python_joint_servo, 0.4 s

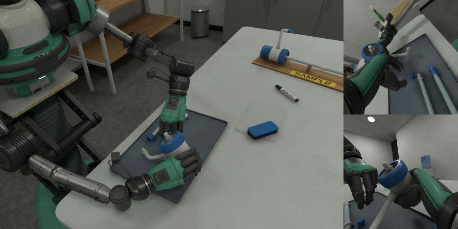R joints 35 3 -15 56 112 -51 -61, 605 32 88, 6 92 -38, 74 21 63, 42, tips 18 19 122, 20 77 123, 4 74 125, -12 79 121, -28 83 109. L joints 44 34 -38 93 73 -76 -46, 509 102 75, 2 1 -100, -19 98 0, 30, tips 15 -24 124, 24 -69 125, 6 -69 126, -10 -41 66, -22 -39 59. Torso joints 229. Base. Camera 858 -426 667, -42 66 -63, 86 51 -4
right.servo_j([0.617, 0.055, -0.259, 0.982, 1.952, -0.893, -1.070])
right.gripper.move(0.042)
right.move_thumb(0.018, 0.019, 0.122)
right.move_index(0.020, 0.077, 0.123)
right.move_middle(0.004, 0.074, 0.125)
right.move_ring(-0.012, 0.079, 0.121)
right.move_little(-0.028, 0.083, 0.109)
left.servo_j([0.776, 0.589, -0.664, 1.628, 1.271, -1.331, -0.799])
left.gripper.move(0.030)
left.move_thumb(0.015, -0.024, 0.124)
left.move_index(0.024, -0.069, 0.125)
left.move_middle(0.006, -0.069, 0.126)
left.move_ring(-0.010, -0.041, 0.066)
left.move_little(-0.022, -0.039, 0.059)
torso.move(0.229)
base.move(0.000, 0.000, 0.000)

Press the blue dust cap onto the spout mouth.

right.servo_j([0.616, 0.056, -0.261, 0.985, 1.950, -0.892, -1.066])
right.gripper.move(0.027)
right.move_thumb(0.023, 0.065, 0.104)
right.move_index(0.020, 0.052, 0.118)
right.move_middle(0.004, 0.064, 0.121)
right.move_ring(-0.012, 0.074, 0.120)
right.move_little(-0.028, 0.080, 0.109)
left.servo_j([0.751, 0.584, -0.672, 1.602, 1.270, -1.306, -0.834])
left.move_thumb(0.016, -0.024, 0.125)
left.move_index(0.024, -0.070, 0.126)
left.move_ring(-0.010, -0.041, 0.065)
left.move_little(-0.021, -0.039, 0.059)
